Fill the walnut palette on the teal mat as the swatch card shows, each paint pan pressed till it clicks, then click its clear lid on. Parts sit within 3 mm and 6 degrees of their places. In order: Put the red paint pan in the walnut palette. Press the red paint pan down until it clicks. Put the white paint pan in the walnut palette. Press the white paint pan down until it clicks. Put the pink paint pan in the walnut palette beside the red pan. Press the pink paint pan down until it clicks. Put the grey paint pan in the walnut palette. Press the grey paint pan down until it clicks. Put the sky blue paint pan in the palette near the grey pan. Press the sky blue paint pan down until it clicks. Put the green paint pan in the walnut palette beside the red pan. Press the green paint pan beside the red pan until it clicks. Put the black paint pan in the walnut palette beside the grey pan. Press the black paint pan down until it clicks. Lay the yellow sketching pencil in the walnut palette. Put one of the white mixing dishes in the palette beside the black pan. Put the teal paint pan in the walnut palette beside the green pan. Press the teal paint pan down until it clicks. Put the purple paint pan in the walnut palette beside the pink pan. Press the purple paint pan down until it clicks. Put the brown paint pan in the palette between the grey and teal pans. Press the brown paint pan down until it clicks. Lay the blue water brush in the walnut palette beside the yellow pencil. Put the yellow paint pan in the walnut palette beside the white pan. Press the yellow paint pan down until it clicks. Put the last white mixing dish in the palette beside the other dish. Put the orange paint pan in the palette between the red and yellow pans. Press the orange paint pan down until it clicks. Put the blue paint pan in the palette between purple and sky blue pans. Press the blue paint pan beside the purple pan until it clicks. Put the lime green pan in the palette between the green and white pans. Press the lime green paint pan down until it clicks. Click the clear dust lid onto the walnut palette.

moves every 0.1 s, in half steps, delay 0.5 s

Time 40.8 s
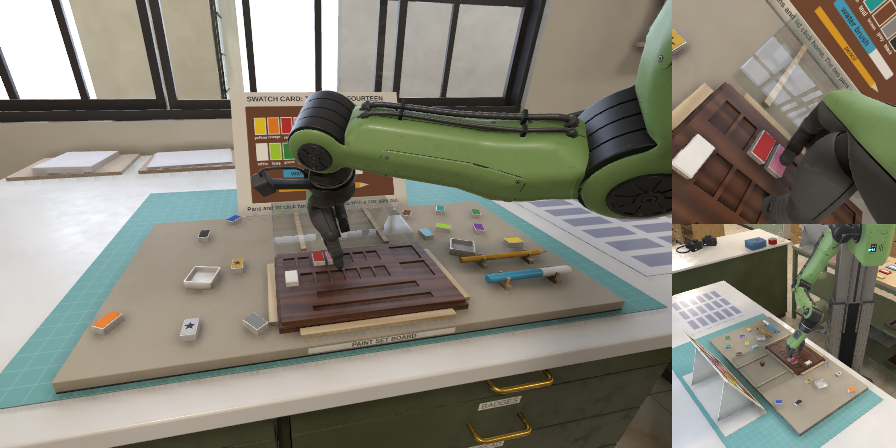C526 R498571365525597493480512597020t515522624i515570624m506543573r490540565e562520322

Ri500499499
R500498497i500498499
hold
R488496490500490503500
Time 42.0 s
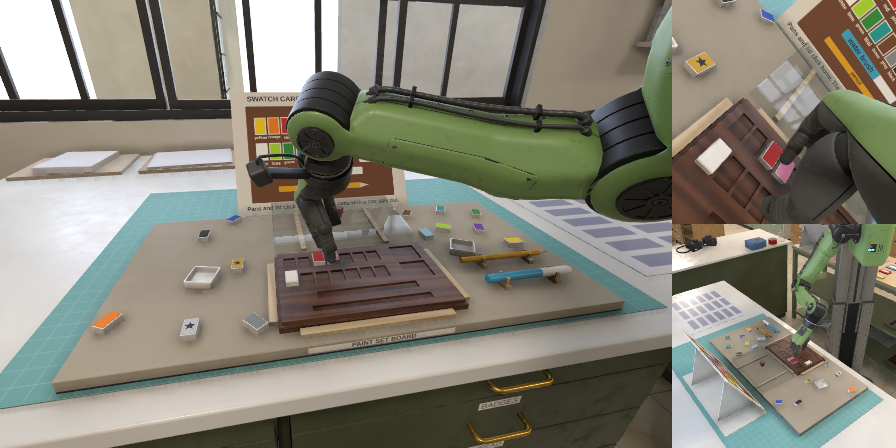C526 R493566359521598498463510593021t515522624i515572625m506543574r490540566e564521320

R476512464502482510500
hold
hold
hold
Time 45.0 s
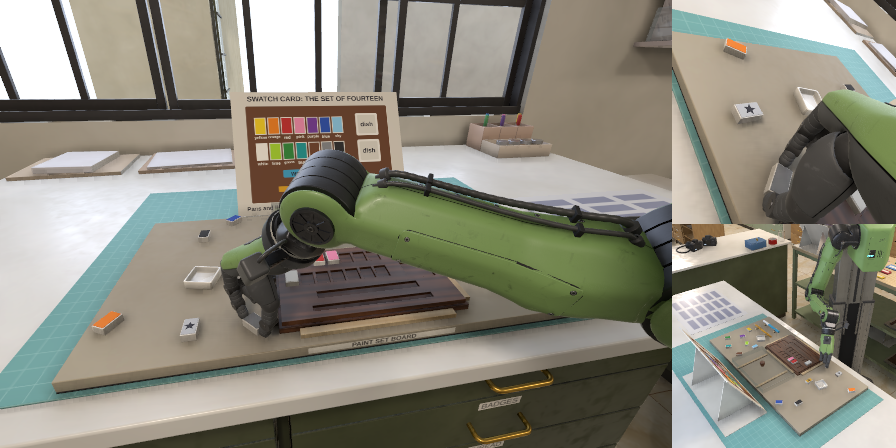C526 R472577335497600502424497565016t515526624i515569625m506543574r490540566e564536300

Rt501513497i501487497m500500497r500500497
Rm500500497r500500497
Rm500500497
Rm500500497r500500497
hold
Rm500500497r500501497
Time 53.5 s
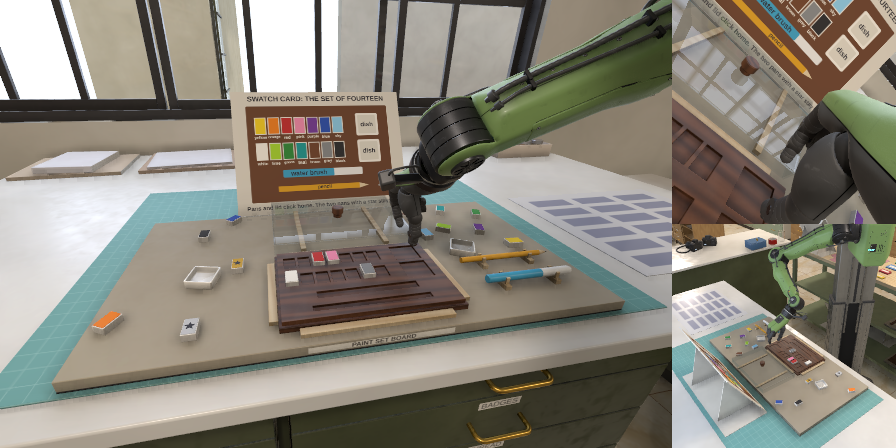C526 R530567381514598516478487597025t515519625i515574626m507543574r490540566e593487340

R512530513485496521500
R506526505487498518500
R502516501492498512500
hold
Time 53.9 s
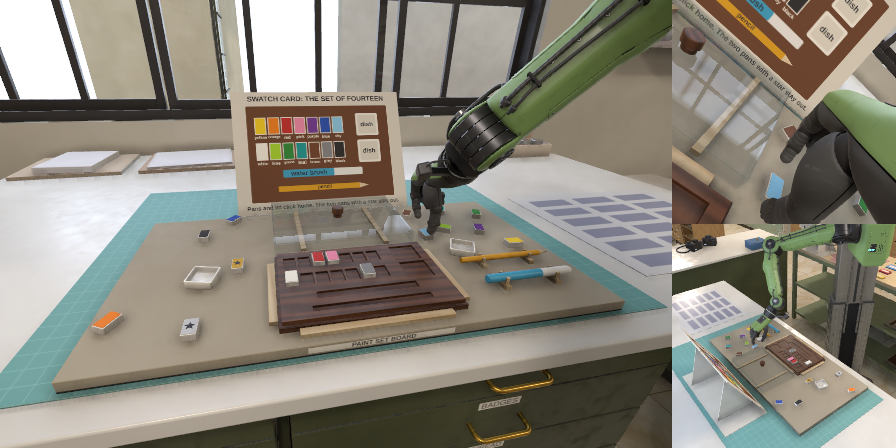C526 R542571397506599513477489597025t515519625i515574626m507543574r490540566e590471349

R497502500
hold
hold
Rt500506500i500495500
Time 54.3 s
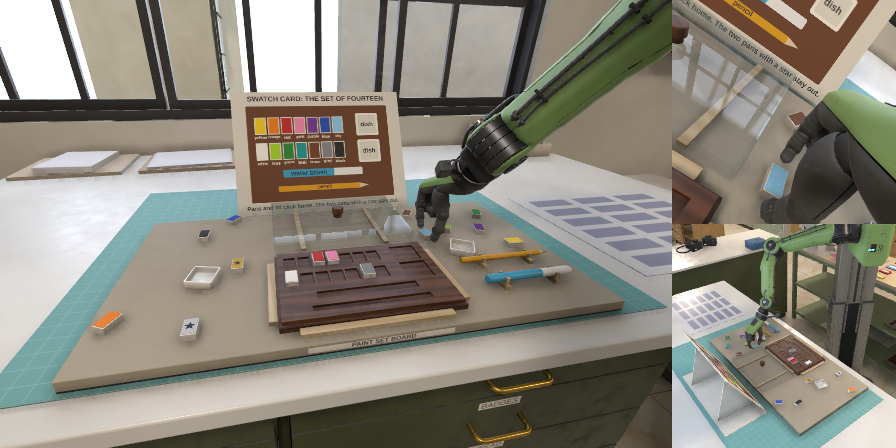C526 R545577399493600503476496597025t515519625i515574626m507543574r490540566e592473347

Ri500494500
Rt500506500i500494500
Rt500506500i500494500
Rt500502499i500497499
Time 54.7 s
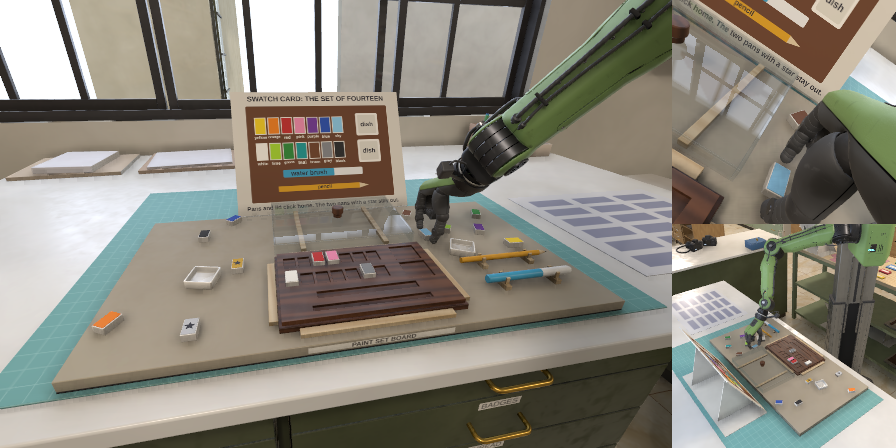C526 R544578399492600502475496597025t515519625i515574626m507543574r490540566e593474346

Rt501507498i501492498m500500499r500500499
Rt501511497i502488497m500500497r500500497
Rt501513497i502487497
R500496500t501513497m500500497r500500497
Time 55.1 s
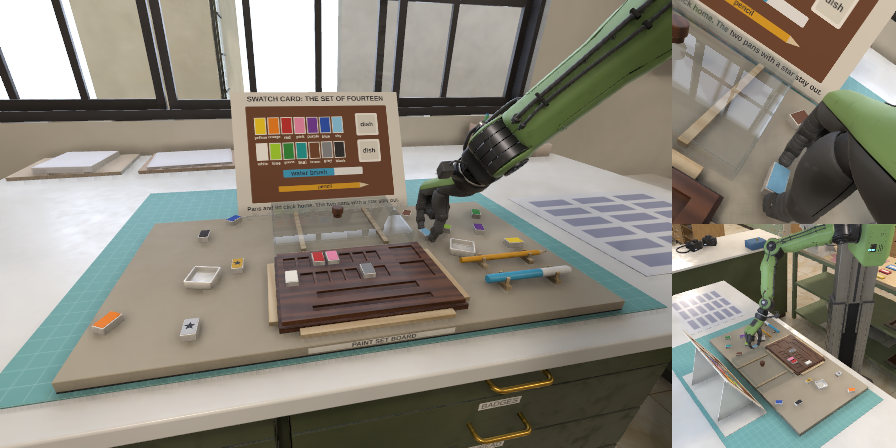C526 R544578400492600502475496597016t515525625i515569626m507543574r490540566e593474346

R498484499501504496500m500500497r500500497
R498470499502506491500m500500497
R494462495505512491500m500500497r500500497
R492462491506516492500
R492466485508520496500m500500497r500501497
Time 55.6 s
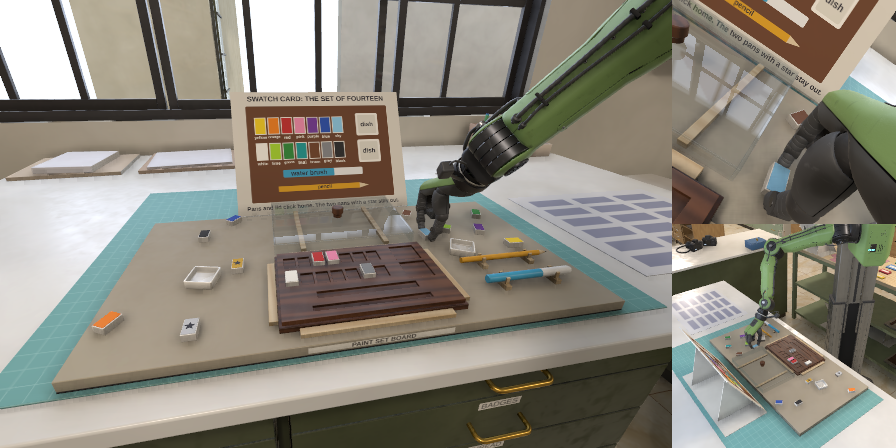C526 R544578399492600502475496597014t515526624i516566625m507544571r490540563e593475346

R494470482510520498500
R496482486507514501500m500500497r500501498
R500492494
Rm500501498r500501499
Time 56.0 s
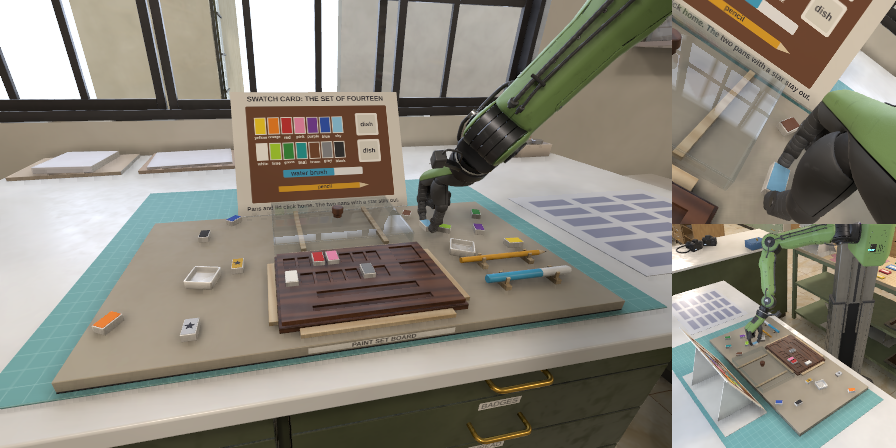C526 R544572399497600505481494598014t515526624i516566625m507544568r490540560e589466351

hold
B500500501
B500500511
B500500529
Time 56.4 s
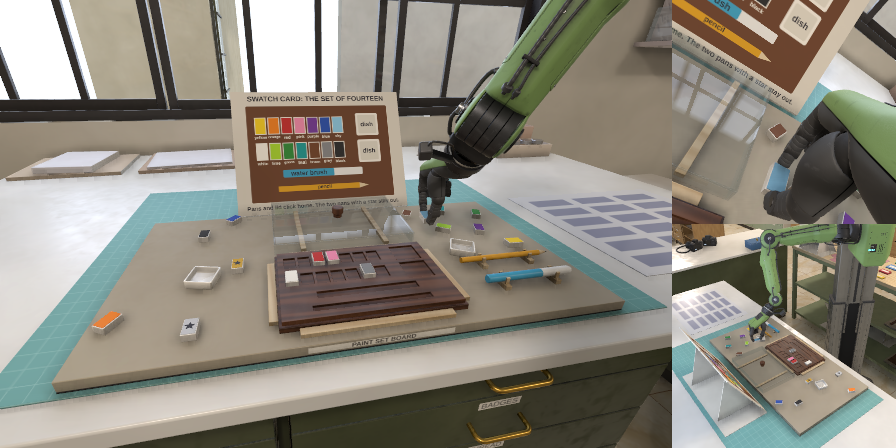C526 R542567397498599511493489599014t515526624i516566625m507544565r490541557e580458357

R497498497 B500500545
B500500548
B500500539
B500500521
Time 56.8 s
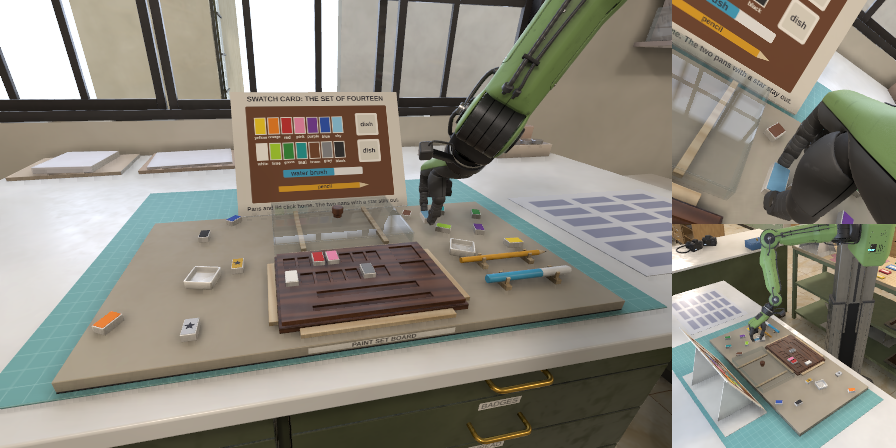C526 R542567397498599511492489599014t515526624i516566625m507545563r490542556e580457358

hold
R507500501
hold
hold
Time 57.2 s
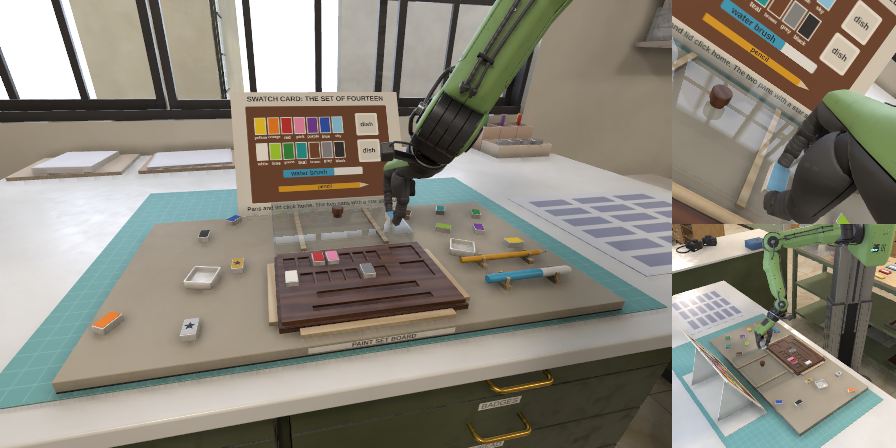C526 R523567395497599511481489598014t515526624i516566625m507545563r490542556e566457360

hold
hold
hold
R491496464497504503500t502513497r500501499
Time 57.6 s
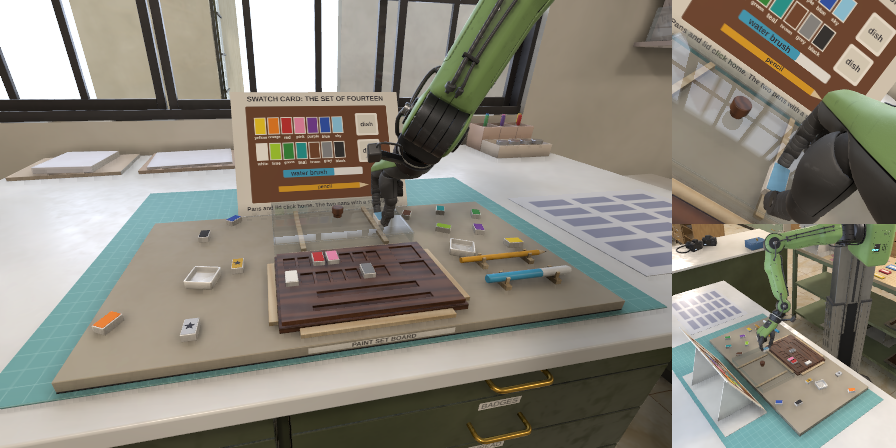C526 R520567394497599511479489597014t515526624i516566625m507545563r490542556e561457361

R481494429494506508500
R477500412488506511500
R481506421481504513500
R490516444477500512500
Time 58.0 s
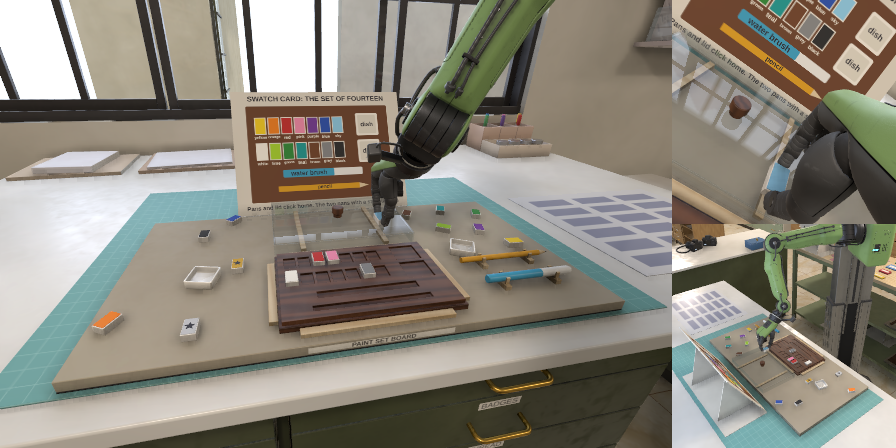C526 R520567394497599511479489597014t515526624i516566625m507545563r490542556e562457361

R496522471475498511500
R498518490484498507500
hold
hold
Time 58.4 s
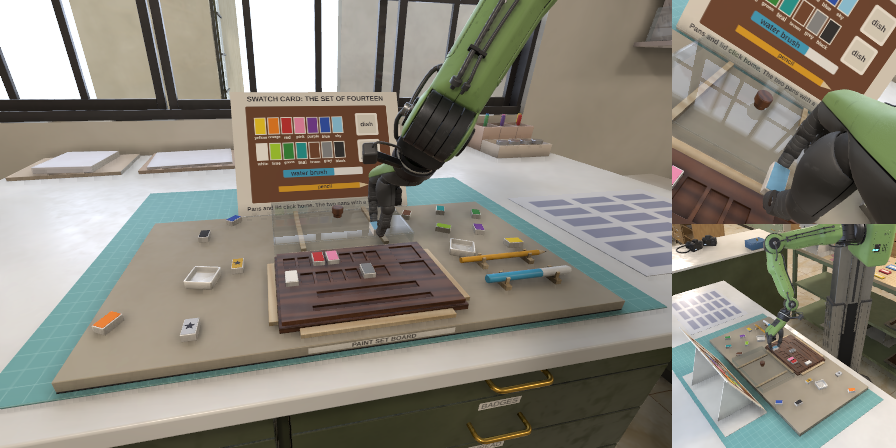C526 R516567381492600505483494598014t515527624i516566625m507545563r490543555e562457361

hold
R503508500499500504500
R503518500498498506500
R501520498496498507500
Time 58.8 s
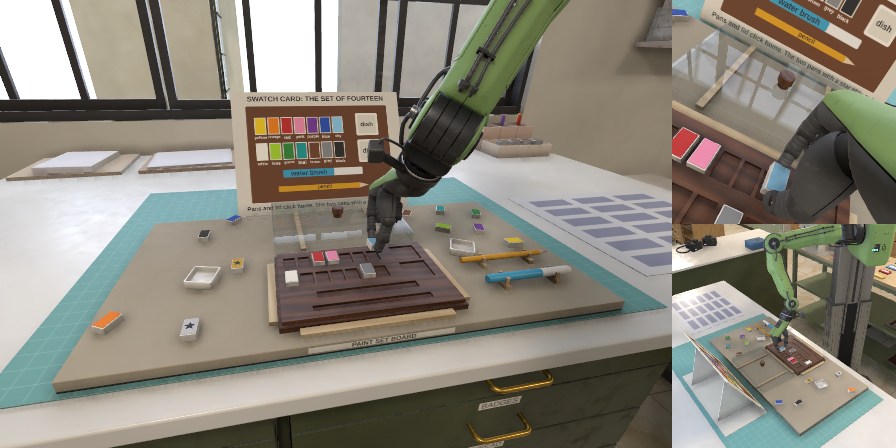C526 R515570375486599491482506598014t516527624i516566625m507545563r490543555e564458360

R501516498
R500510500500500503500
R499504504
R500502506
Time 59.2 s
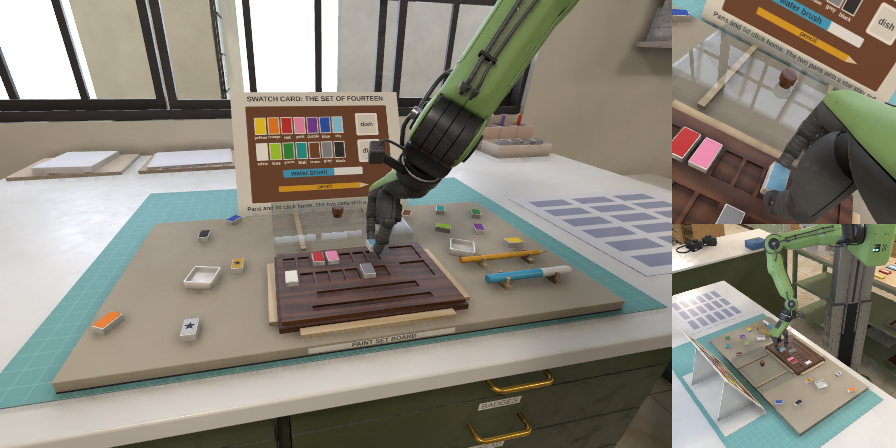C526 R515571375484598491482506598014t516527624i516566625m507545563r490543555e566460359

R502500507
hold
hold
hold
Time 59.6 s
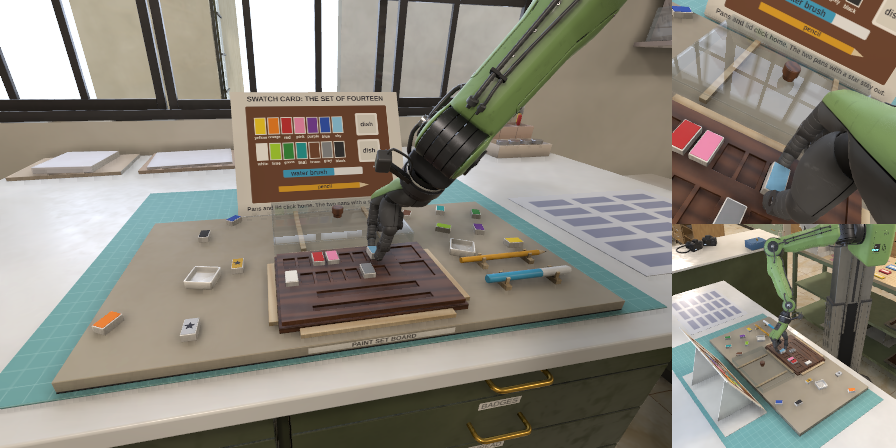C526 R516574375481598490481507598014t516527624i516566625m507545563r490543555e575467355

Rt500507499i500494499
Rt501500500i500499500
Rt500499500i500502500
Rt500498500i500503500
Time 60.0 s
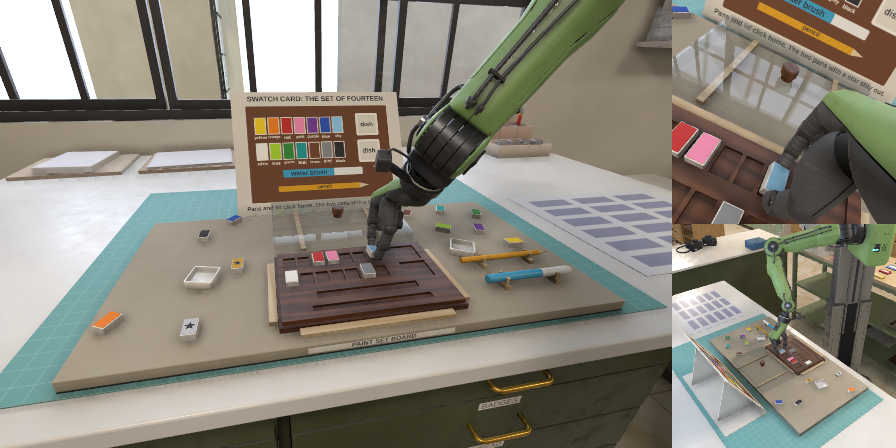C526 R516574376481598490481507598014t516526624i516566625m507545563r490543555e574467355

Rt500497500i500504500
hold
Rt500498500i500503500
hold
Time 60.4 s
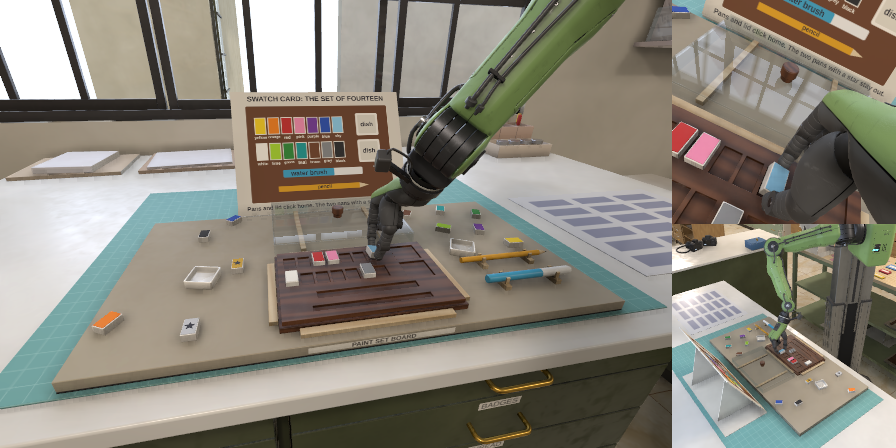C526 R516574376481598490481507598016t516525625i515567626m507545563r490543555e574467355

Ri500502500
hold
R500492500501502498500
R498476499502506494500
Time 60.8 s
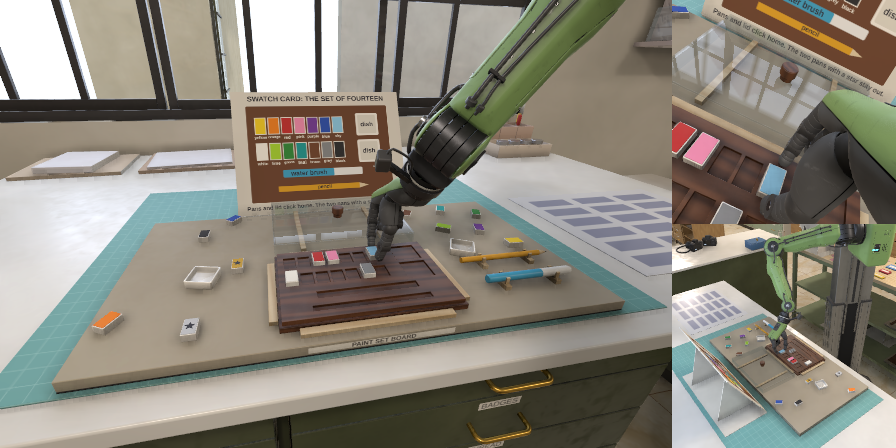C526 R516574376482598490481507598021t516522625i516570625m507545563r490543555e574467355

R496472483500508494500m500499504r500499503
R495482454496512499500m500499507r500499505
R499496449493510505500t499500500m500498507r500499505
R505506470492504506500m499500506r500499505
R508514496493498505500m499500504r500499505
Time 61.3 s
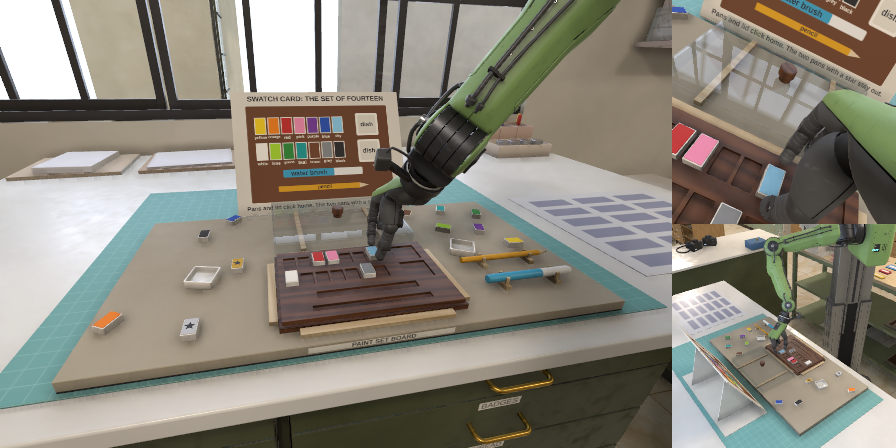C526 R516573376482598490482506598022t516521625i516572625m507545563r490543555e574466355

R509522505495496503500m500501503r500499505
R503520503497496503500r500499503
R503516497i499502501
R501502496500502500500
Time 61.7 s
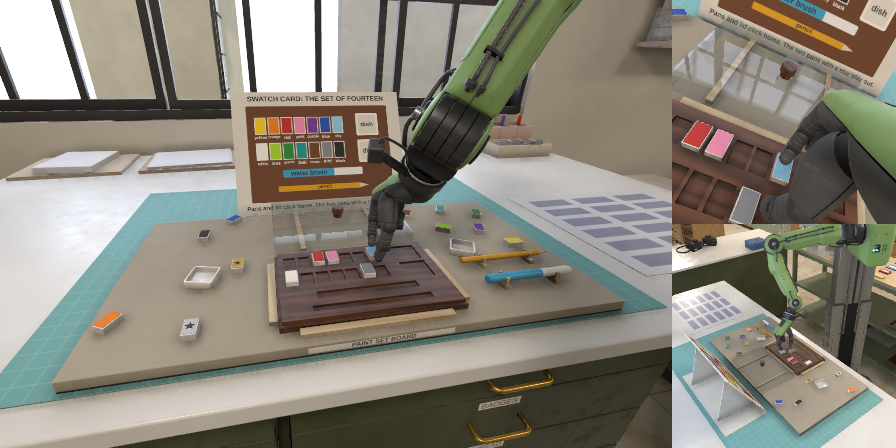C526 R515570368481598489489509599022t516521625i516572625m507543570r490542560e567460359

R498480496505506494500i499504502
R495472496509508492500
Ri500501500
R501492496i500499499
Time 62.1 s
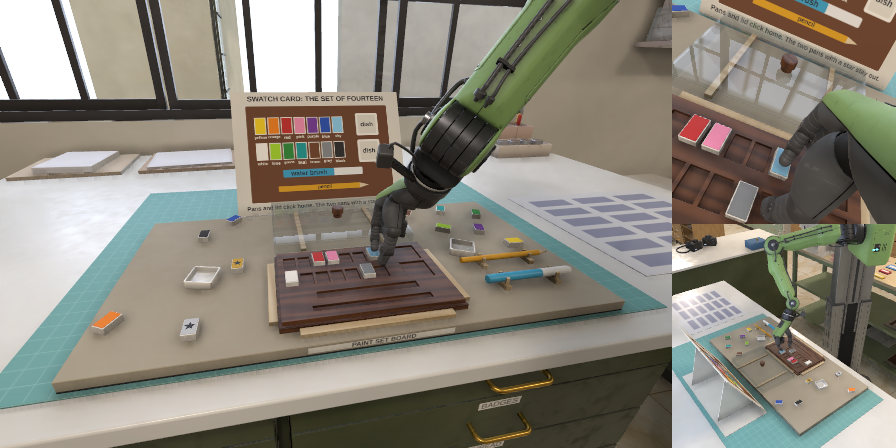C526 R516572369479597487486510599021t515521625i516569624m507544573r490541566e573464356

hold
Ri500499500
hold
hold
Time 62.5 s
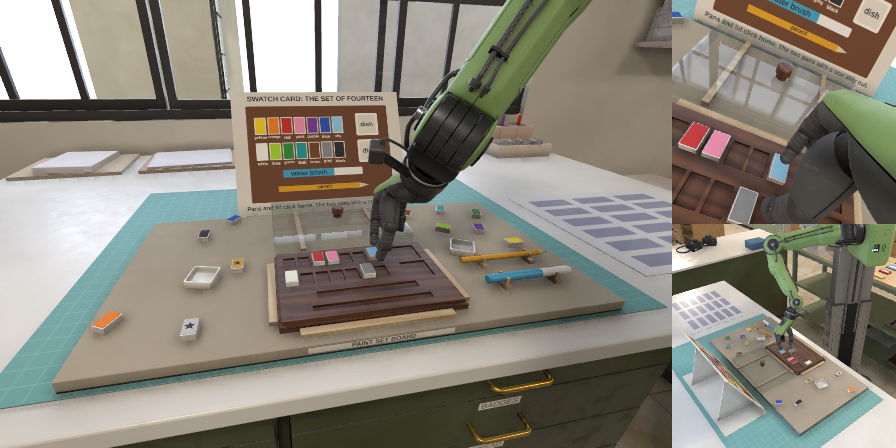C526 R515569369482598493491506599023t515521625i515574626m507544574r490540566e568461359

R520496522512508495500t500498500i500502500
R544492548522518490500
R561492570526522488500
R569496582526522488500
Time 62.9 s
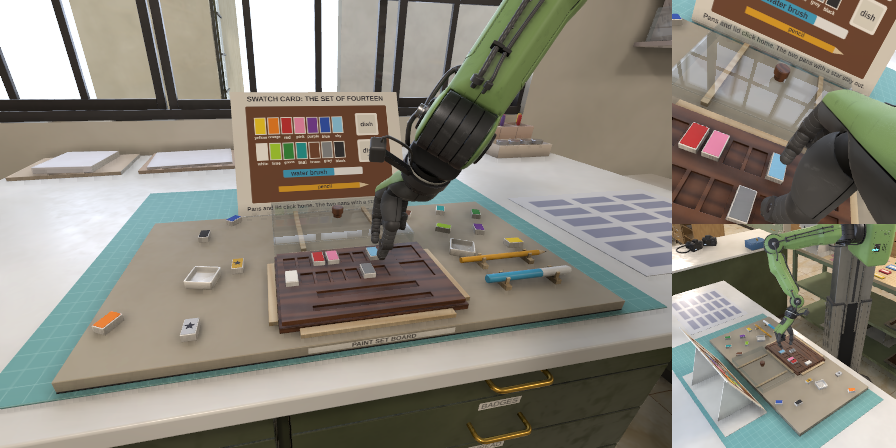C526 R516568369482598493491506599022t515521625i515573625m507544574r490540566e567460359

R572502588523520488500
R575506585520518488500
R579508583515516492500
R582508580511516493500
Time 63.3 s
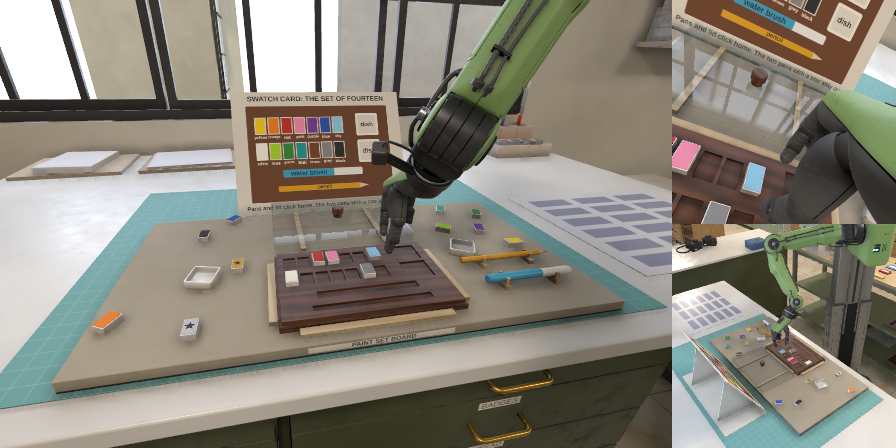C526 R521567375486599504498496600025t515520625i515574626m507544574r490540566e568460359

R582508580507512495500
R584508577504512495500
R591508575500510497500
R595508568497508500500
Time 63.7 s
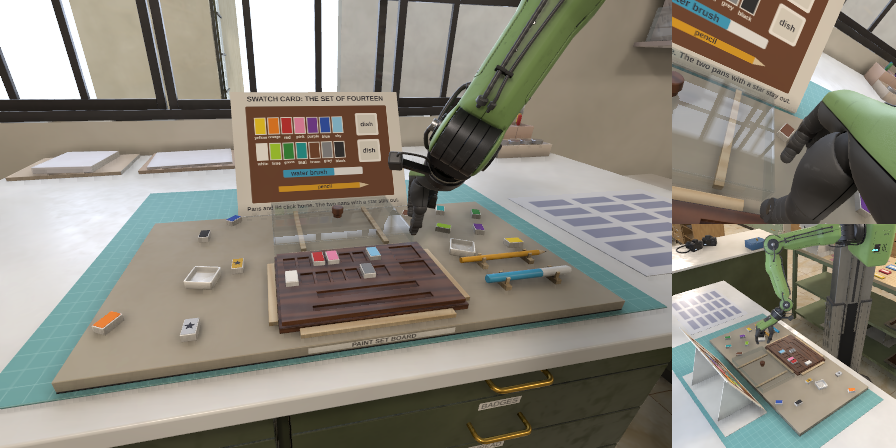C526 R536568394496598520511481597025t515519625i515575626m507544574r490540566e570461358

R597506562490506505500
R595506555487504510500
R580512545486502514500
R559518532488498521500
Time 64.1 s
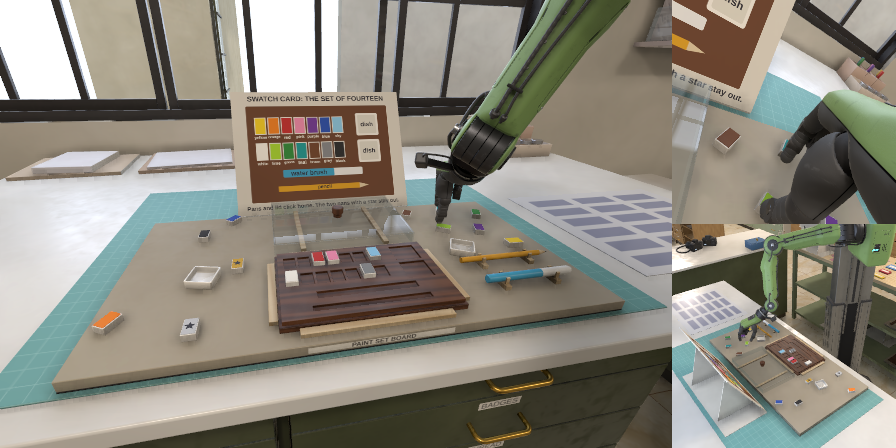C526 R554570410500597524519477595025t515519625i515575626m507544574r490540566e575464355

R534526519491498523500
R515528507495498522500
R503522500498498514500
hold
